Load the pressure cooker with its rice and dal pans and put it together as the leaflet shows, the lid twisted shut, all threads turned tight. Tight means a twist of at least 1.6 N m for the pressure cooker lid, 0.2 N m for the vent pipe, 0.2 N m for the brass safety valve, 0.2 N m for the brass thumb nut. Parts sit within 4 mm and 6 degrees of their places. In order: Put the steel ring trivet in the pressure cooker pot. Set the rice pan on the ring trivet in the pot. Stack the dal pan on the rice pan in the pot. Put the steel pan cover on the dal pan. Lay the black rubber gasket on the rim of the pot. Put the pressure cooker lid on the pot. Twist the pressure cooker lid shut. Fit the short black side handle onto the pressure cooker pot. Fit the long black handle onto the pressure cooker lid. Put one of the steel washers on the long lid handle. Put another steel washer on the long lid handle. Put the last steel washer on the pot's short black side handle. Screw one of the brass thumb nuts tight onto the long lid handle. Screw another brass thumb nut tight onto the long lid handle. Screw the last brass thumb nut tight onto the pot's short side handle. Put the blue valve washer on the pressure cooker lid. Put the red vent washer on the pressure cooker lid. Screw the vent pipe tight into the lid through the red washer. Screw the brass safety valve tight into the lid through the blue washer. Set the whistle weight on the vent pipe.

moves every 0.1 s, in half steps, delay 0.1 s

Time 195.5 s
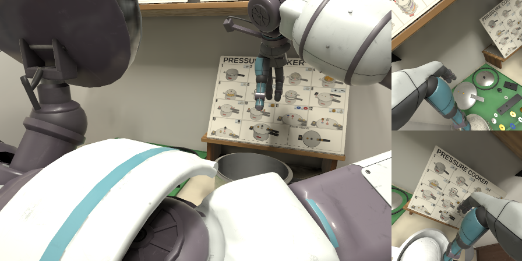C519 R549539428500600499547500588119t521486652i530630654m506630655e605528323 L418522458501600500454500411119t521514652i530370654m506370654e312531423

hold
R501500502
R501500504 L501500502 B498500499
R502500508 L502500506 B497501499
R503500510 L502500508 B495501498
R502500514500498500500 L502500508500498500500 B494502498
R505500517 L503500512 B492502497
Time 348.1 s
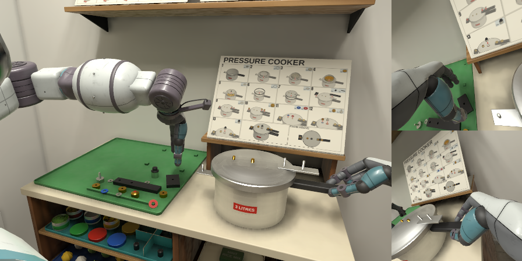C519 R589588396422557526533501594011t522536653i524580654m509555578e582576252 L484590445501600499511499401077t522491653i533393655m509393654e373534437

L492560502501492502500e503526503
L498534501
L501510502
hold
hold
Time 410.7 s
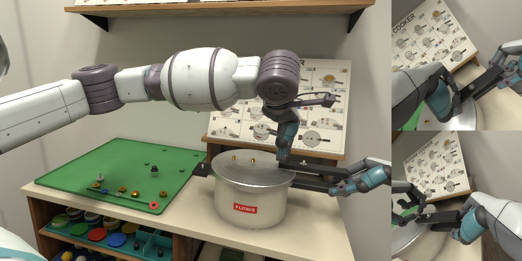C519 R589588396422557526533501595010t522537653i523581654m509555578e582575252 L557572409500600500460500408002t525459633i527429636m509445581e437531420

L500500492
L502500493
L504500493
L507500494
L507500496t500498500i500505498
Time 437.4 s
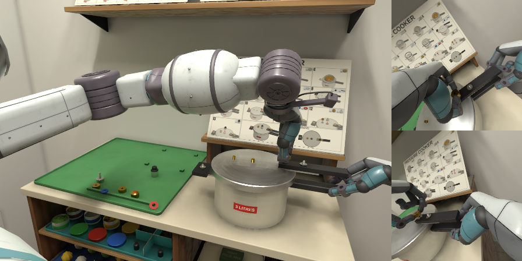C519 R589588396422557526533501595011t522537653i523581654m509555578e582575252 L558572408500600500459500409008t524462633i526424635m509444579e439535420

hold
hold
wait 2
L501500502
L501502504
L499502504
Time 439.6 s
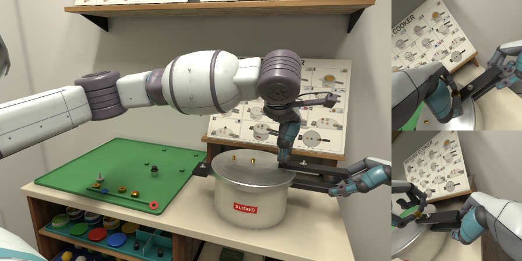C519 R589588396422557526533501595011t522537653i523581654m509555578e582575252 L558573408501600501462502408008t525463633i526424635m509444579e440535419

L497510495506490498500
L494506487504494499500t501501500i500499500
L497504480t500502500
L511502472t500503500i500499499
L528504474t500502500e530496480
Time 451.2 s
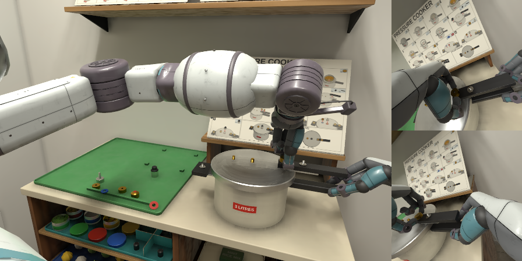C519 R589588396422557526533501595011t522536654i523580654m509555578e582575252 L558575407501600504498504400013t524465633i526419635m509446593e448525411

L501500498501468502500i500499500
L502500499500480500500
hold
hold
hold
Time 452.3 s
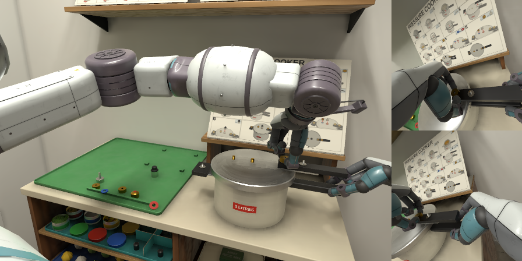C519 R589588396422557526533501595011t522537653i523580654m509555578e582575252 L558575407499600505515505401008t524462633i526420635m509446593e452522408

Lt502486493i503517492
Lt502484493i503516492m500500496
Li503516493m500500496
L501498498500510500500i503517492m500500496e488476501
L500500500500518500500t502484493m500500496e480462503
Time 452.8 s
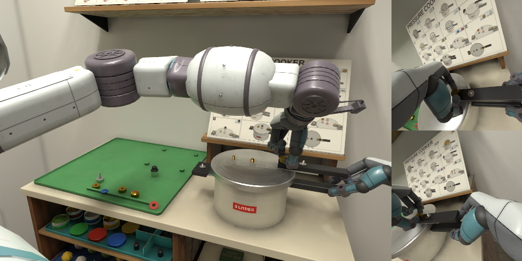C519 R589588396422557526533501594011t522536653i523580654m509555578e582575252 L558575407499600505514505401006t524461632i526423635m509446587e451521408

L500500500500524500500m500500496
L500500500498524501500t501488494i503514493m500500496
L501500502498524501500m500500496e474494517
L502500499498524501500t499486494i503516492m500499497
L502500499499524498500t499485493i503518491m500499498
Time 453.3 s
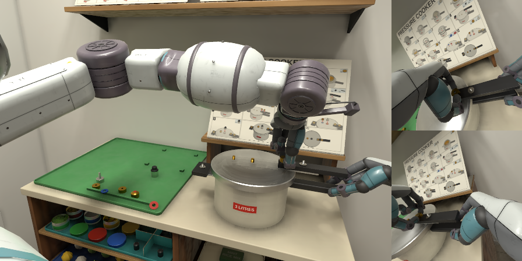C519 R589588396422557526533501594011t522537653i523580654m509555578e582575252 L557575407500600505493505400006t527460632i527423635m509445580e445517411

L502500501498526499500
L500500500498526501500
L500500500500524500500e477514521
L502500499500494500500e505502497
Le511492489
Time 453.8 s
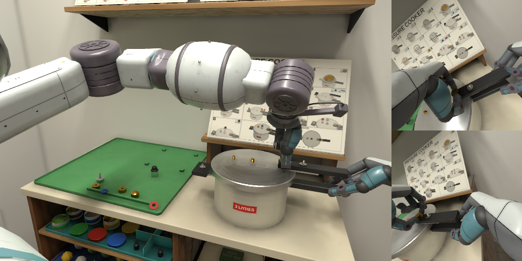C519 R589588396422557526533501594011t522536653i523580654m509555578e582575252 L558575408501600505474505404006t527460632i526423635m509445579e441518414

Rt505531489
L500500500
R500500500
L500500500500504500500
L500500500500512500500
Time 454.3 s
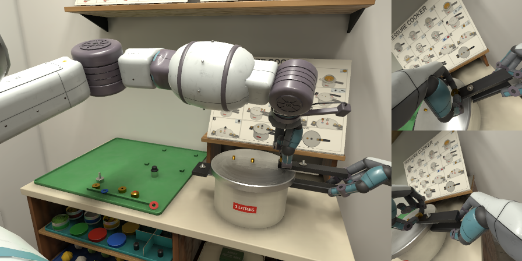C519 R589588396422557526533501594011t522537653i523580654m509555578e582575252 L558575408500600505481505402006t527460632i526423635m509445579e442517413

L500500500500520500500
L500500500498524501500
L500500500498522501500
L500500500500514500500
hold
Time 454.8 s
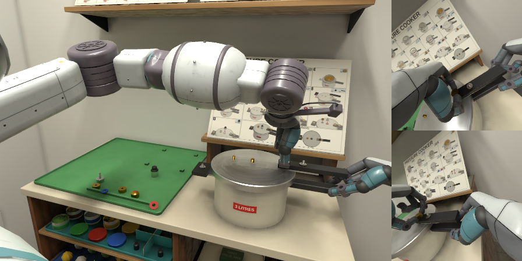C519 R589588396422557526533501595011t522537653i523580654m509555578e582575252 L558575408501600505467505406006t528460632i526423635m509445579e438518416

Lt497485493
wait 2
Lt497490496i502512495
Lt499498499i500503499
Lt500501500i500500499
Li500500499
Lt500501500i500500499
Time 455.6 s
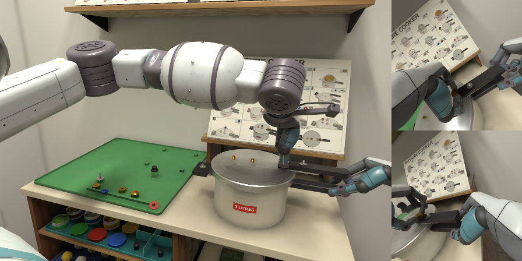C519 R589588396422557526533501595011t522537653i523580654m509555578e582575252 L558575408501600505465505407008t528462633i526421636m509445579e438518416

hold
Lt500504501i500497500
Lt498506502i500495500m500501505
Lt497505500m500502509
Rt506531489 Lt496503500m500502509
Lt498500499i499500500m500500507
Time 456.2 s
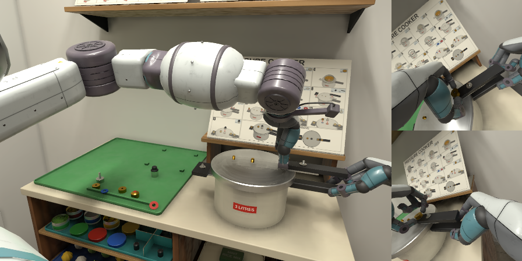C519 R589588396422557526533501595011t522537653i523580654m509555578e582575252 L558575408501600505464505407016t527467634i526416635m509446584e438518416

Lt499499500m500499505
Li500501500
hold
Lm500500501
hold
hold
Lt500502500i500498500
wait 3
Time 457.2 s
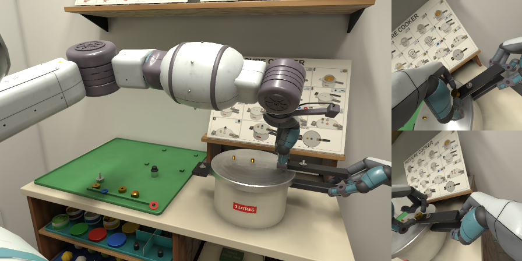C519 R589588396422557526533501595011t523537653i523580654m509555578e582575252 L558575408501600505464505407017t524468633i526415635m509446593e438518416

L498492501
L488470503498504501500
L469454506498508501500e462476514
L432466516498514501500e422478535
L402488522498520501500e392494552
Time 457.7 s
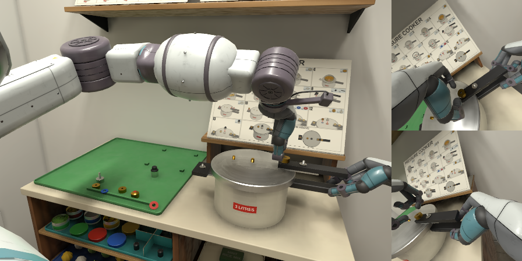C519 R589588396422557526533500595011t523537653i523580654m509555578e582575252 L551568409501600504459504409018t525468633i526415635m509446593e430514420

L387498528496522501500e376506556
L387500526496522501500e372506549
L386498524497522503500e372508540
L386500524495524503500e367516536
L387502526495524503500e367518527
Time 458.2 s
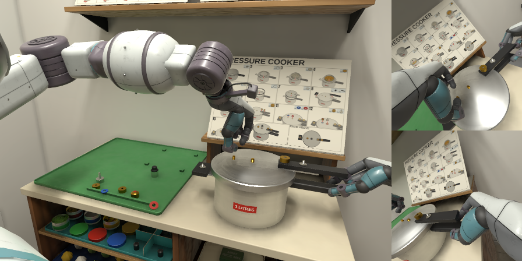C519 R589588396422557527533500595011t523537653i523580654m509555578e582575252 L522568415501600503441503419018t525468633i526415635m509446593e397516432

L387504526497524503500
L388510524497526503500
L391518525497528503500e363538508
L391528525497532503500e361538498
L393536525497534503500e361548492
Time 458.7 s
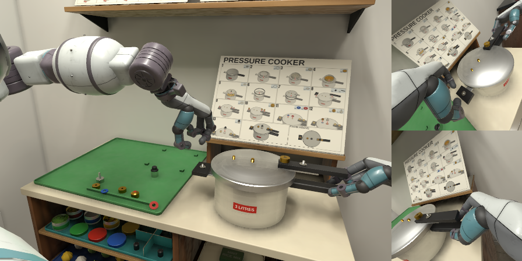C519 R589588396422557527533501595011t523537653i523580654m509555578e582575252 L493571422500600502423501436018t524468633i526415635m509446593e361524434

L394544522496536501500e365552482
L397544524498536501500e367548474
L397544524498538501500
L395546524498538501500
L395546524496536501500
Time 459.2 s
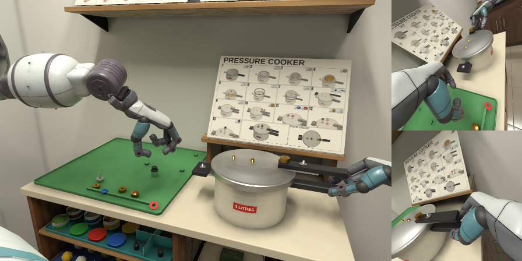C519 R589588396422557527533501595011t523537653i523580654m509555578e582575252 L466582427500600501407501464018t524468633i526415635m509446593e328537427

L397544524498536501500
L397544524498536501500e403532445
L397546524499536502500e413526445
L399546525499536502500e426524447
L405546523496534501500e433522450
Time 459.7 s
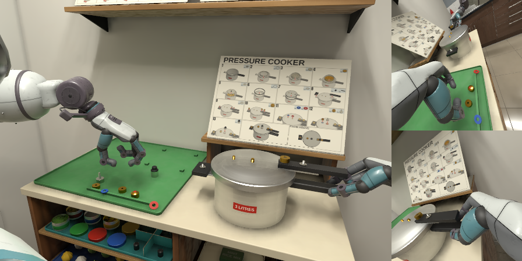C519 R589588396422557526533501595011t523537653i523580654m509555578e582575252 L439593433500600502400500496018t525468633i526415635m509446593e303546413

L414550521496528501500
L426550518499522502500
L440548514499518502500
L455538510499514502500
L475520507
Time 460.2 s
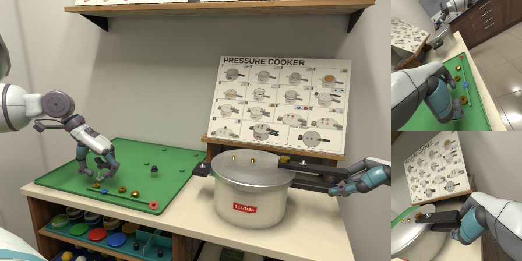C519 R589588396422557526533501595011t523537653i523580654m509555578e582575252 L422604437500600501401500514018t524468633i526415635m509446593e293549404

L492506502
hold
L502500499500500500500
hold
hold
L500510494
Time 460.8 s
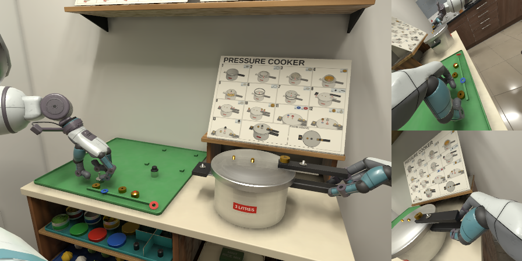C519 R589588396422557526533501595011t523537653i523580654m509555578e582575252 L420606437500600500401500516018t524468633i526415635m509446593e292550403

L503522489
L501526489
L500522494
L499514498
Rt507531489
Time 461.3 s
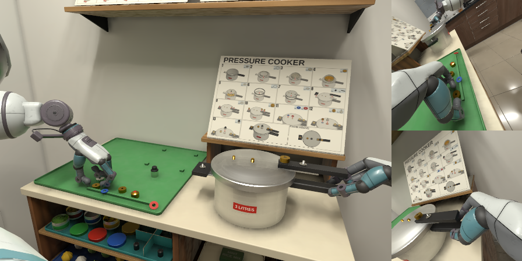C519 R589588396422557526533501595011t523537653i523580654m509555578e582575252 L421611436500600500401500516018t524468633i526415635m509446593e292551403

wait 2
L500500500t500497500i500504500
Lt499495500i500505500
Li500505500
Lt500497500i501505500
Li500505500
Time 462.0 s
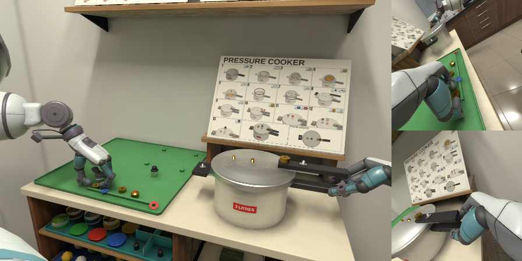C519 R589588396422557526532500595011t523536653i523580654m509555578e582575252 L421611436500600500401500516011t524464633i526420635m509446593e292551403

Lt500499500i500505500
Lt500498500i501505500
Lt500502500i500501500
L500500500498500501500t501496498i501505497m500500498
Lt501491496i502509495m500501496
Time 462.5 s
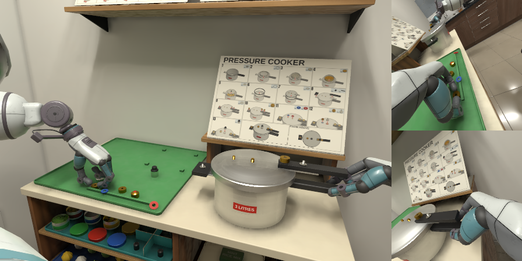C519 R589588396422557526532500595011t523536653i523580654m509555578e582575252 L421611436500600500401500516008t524464634i527425636m509446593e292551403

Lt501487494i502512493
Lm500500496
L500486500500498500500t501485494i503514493m500500496
L500462500500496500500m500500496
L514440496502488499500m500500496
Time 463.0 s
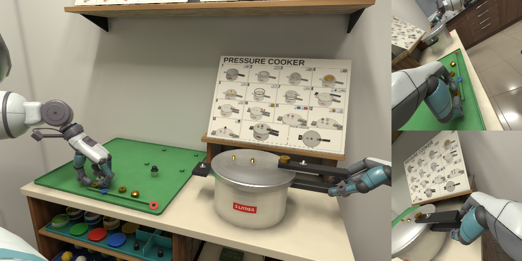C519 R589588396422557526532501595011t523536653i523580654m509555578e582575252 L421609436499600500401499515007t525463634i527425636m509446586e292551403

L537432492500478500500
L565436489500470500500m500500496e534480532
L587448485500468500500e554476548
L601456481502466499500e564474555
L604460478502466499500t500486493m500499498
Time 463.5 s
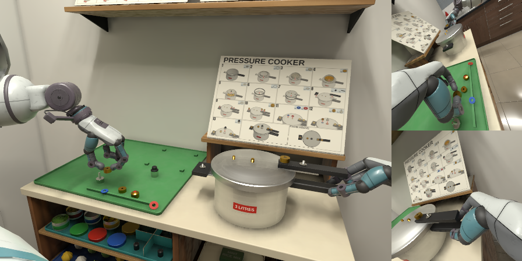C519 R589588396422557526532500595011t523537653i523580654m509555578e582575252 L436594433499600499400499493007t526463634i527425636m509446581e298547409

L604458478502466499500
L604458480502466499500
L604458480502466499500m500499499e604464557
L604458480502466499500e609460552
L604458480502466499500e618452545
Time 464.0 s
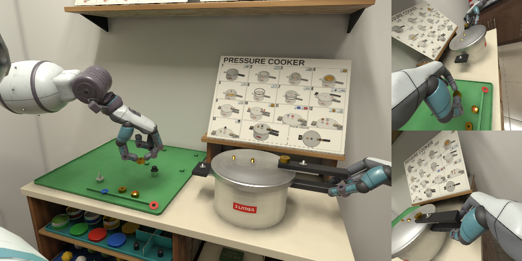C519 R589588396422557526532501595011t523536653i523580654m509555578e582575252 L465582428499600499408499460008t526463634i527425636m509445578e327537427

L604458480502464499500e622454540
L604458480502464499500e629452532
L603462481502466499500e632452523
L603462481502468499500
L601470481502472499500
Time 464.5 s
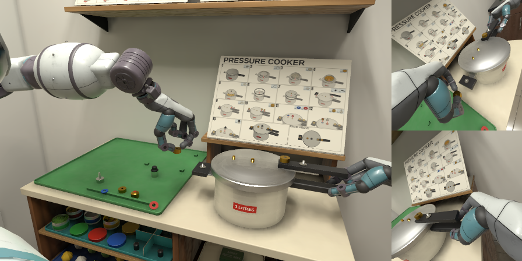C519 R589588396422557526532501595011t523536653i523580654m509555578e582575252 L492571423500600499425499434008t526463634i527425636m509445578e360525434

L595480483502476499500e620468501
L589488484502480499500e609472496
L585494484502484499500e601478492
L581500485502488499500e594486489
L579502485502488499500e590488486
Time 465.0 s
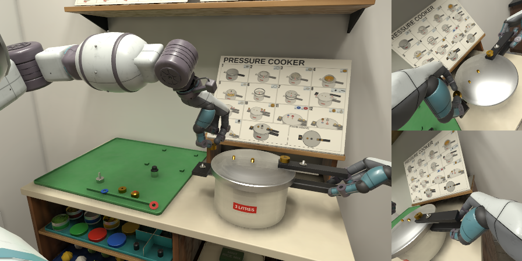C519 R589588396422557526532501595011t523536653i523580654m509555578e582575252 L515568419499600499437499422008t526463634i527425636m509445578e388519433

L577500486502488499500
L577500486502490499500
L577500486502490499500
L576502484502490499500e581494476
L576502484502490499500e582494472
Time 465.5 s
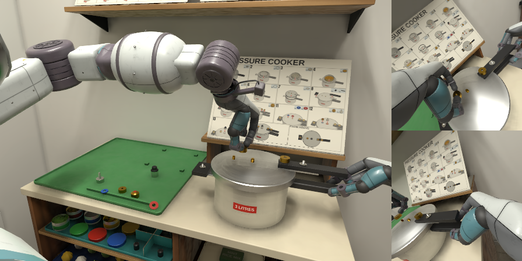C519 R589588396422557526532501595011t523536653i523580654m509555578e582575252 L535569415499600499445499416008t526463634i527425636m509445578e411517428

L577502486501488498500e579492469
L577504486501488498500
L577500486501490498500
L576502484502490499500
L573500487502490499500e577498456
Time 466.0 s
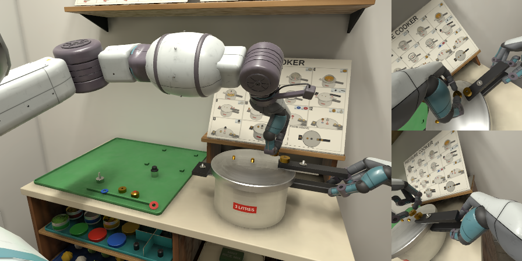C519 R589588396422557526532500595011t523536653i523580654m509555578e582575252 L554569412499600499453499412008t526463634i527425636m509445578e428517421

L569500486502490499500e569498457
L549498491501492498500e549500468
hold
L502500501
hold
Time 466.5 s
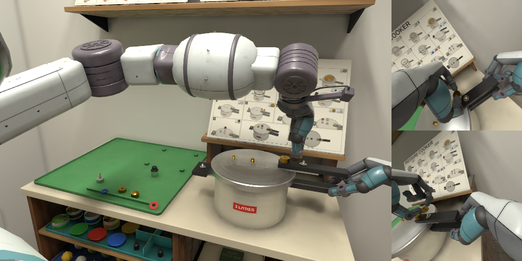C519 R589588396422557526532500595011t523536653i523580654m509555578e582575252 L566569410500600500459500409008t526463634i527425636m509445578e443517413

Lt499485493
hold
hold
L507494488
L514492476
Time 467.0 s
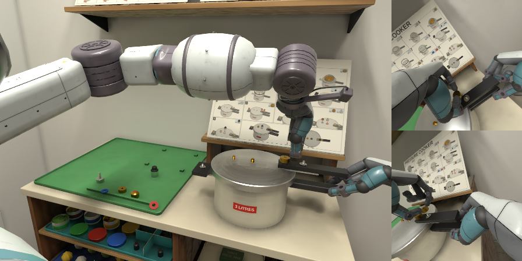C519 R589588396422557526532501595011t523536653i523580654m509555578e582575252 L566569409500600500459500409008t525463634i527425636m509445578e443517413

L517494473
L513500480
L507502488
hold
L500500500
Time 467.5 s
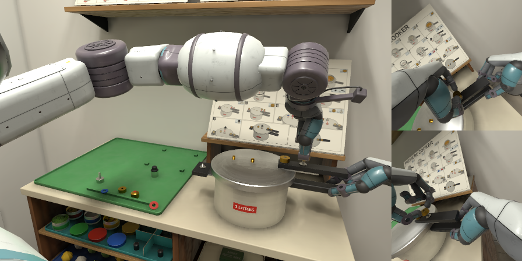C519 R589588396422557526532500595011t523536653i523580654m509555578e582575252 L569569404500600500459500409008t525463634i527425636m509445578e446517410

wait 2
L500504500
L500508500
L500512500
L500512500
R500500500500500500500 L500500500
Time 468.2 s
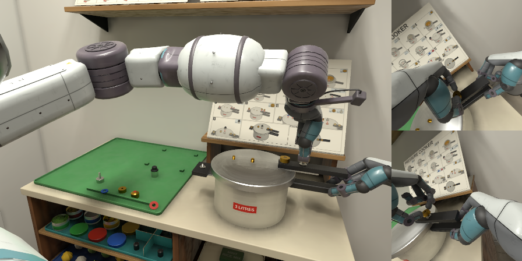C519 R589588396422557526532500595011t523536653i523580654m509555578e582575252 L569570404500600500459500409008t525463634i527425636m509445578e446518410

hold
hold
hold
hold
hold
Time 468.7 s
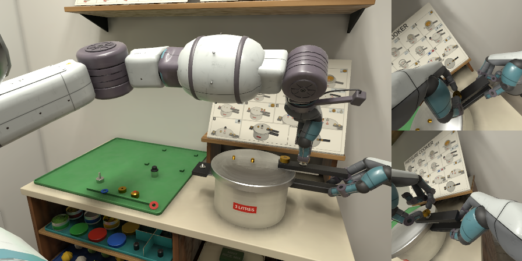C519 R589588396422557526532500595011t523536653i523580654m509555578e582575252 L569570404500600500459500409008t525463634i527425636m509445578e446518410

L501500502
hold
L499500502
L496500501
L496500499
L498500494
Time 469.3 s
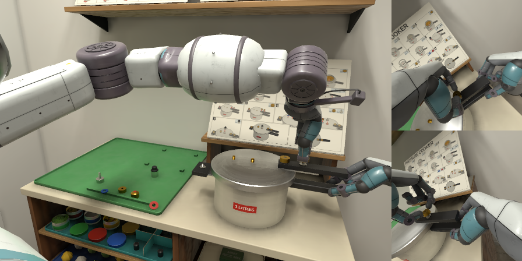C519 R589588396422557527532500595011t523536653i523580654m509555578e582575252 L569570405500600500459500409008t525463634i527425636m509445578e446518411

L500500494
L503500495
L505500497
L506500498
L502500501
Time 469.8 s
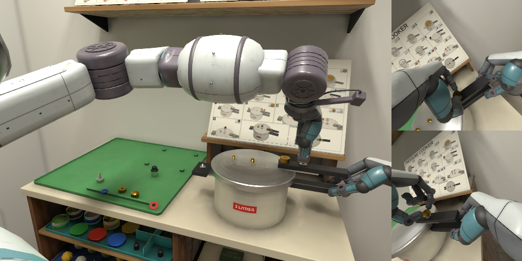C519 R589588396422557526532500595011t523536653i523580654m509555578e582575252 L569570404500600500459500409007t524462634i527425636m509445578e447518410

L501500504
L499500504
hold
hold
hold
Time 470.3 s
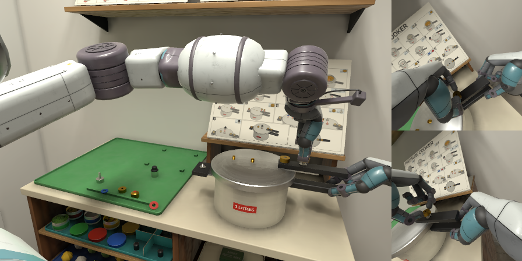C519 R589588396422557527532500595011t523536653i523580654m509555578e582575252 L569570405500600500459500409007t524462634i527425636m509445578e447519410

L500504500
L499508498
L498512499
L498512499
R500500500500500500500 L500500500
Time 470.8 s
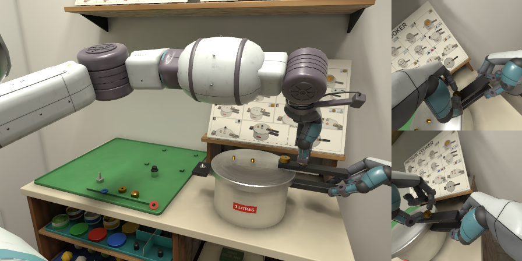C519 R589588396422557526532500595011t523536653i523580654m509555578e582575252 L569571405500600500459500409007t524462634i528425636m509445578e446519411

hold
hold
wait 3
L499506498504494499500t501488494i501512494
L497514497506490498500t500495498i500505498
L497518495506488498500t501500500i501500500
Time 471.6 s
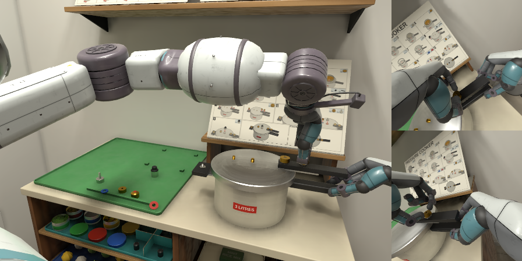C519 R589588396422557527532500595011t523536653i523580654m509555578e582576252 L569571404501600501461502408007t523462633i527425636m509445578e447519410

L497522495504490499500t501501500i501500500
L494520487502494499500t500502501i500499500
L497514480t500502501
L511506472t500503501i500500499
L530504471t500505500i500498499m500501503
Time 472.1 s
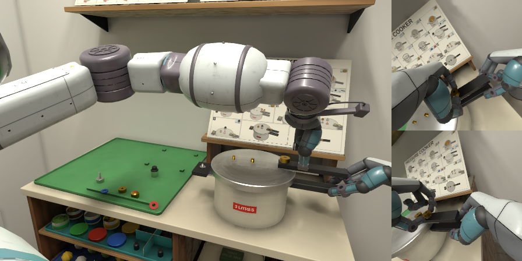C519 R589588396422557526532500595011t524536653i523580654m509555578e582576252 L569574403502600504467504406011t524463634i527419637m509445578e448520410

L535504499t500502500i499500498m500501507e529504478
L524502537i499500498m500500507e512498491
L493500543t500499500m500500508e487498512
L465500524m500500507e466498528
L451500517m500500506e457498534
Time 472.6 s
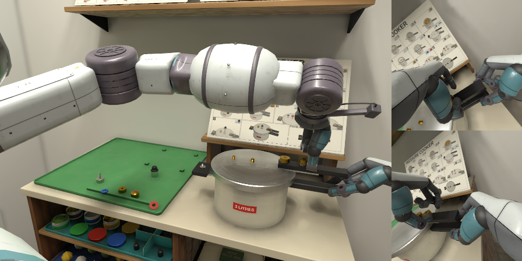C519 R589588396422557527532500595011t524536653i523580654m509555578e582576252 L573574406501600503467504406015t526467634i526418635m509446588e450520408

L452498521t498498499i500500501e457496532
Rt506530490 L460500496t497496498e472494520
L476500463t498496498e493494504
L507500457t500499500i500501500e517498487
L535500476e534500474
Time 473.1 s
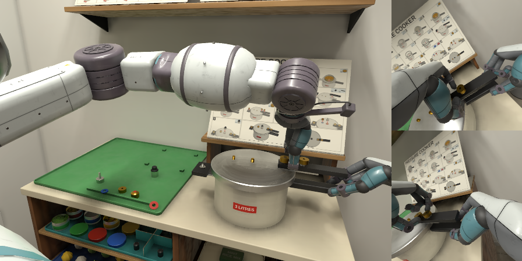C519 R589588396422557526532500595011t523536653i523580654m509555578e582576252 L563574403502600504467504406013t523465633i526418636m509445593e445519412

L549500481
L548502477
L540502502i501505498
L524500537502500499500i500505498
L493500543i500501500
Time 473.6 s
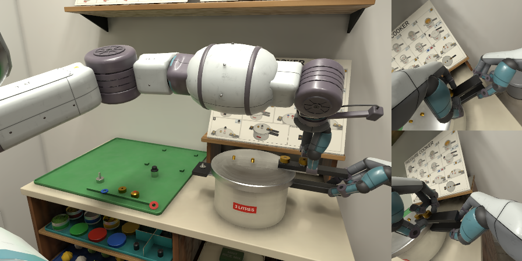C519 R589588396422557526532500595011t524536654i523580654m509555578e582576252 L574574402501600504467504406013t524465633i526419635m509445593e453521406

L465500524i500499500e467492525
L453498517e458486530
L452498521i500499500
L461502500t496497498
L475502467
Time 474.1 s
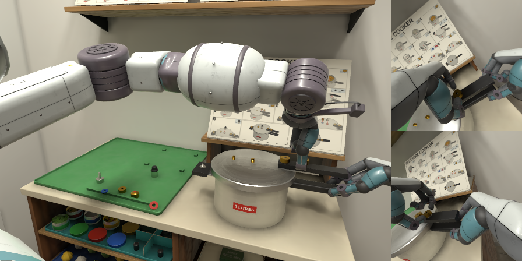C519 R589588396422557527532500595011t524536654i523580654m509555578e582575252 L565574408502600505467505406014t525466634i526418635m509445593e444519413

L507500457
L534498474t501500500
L549502481e543498466
L548502479i501504499
L540500504i501506498
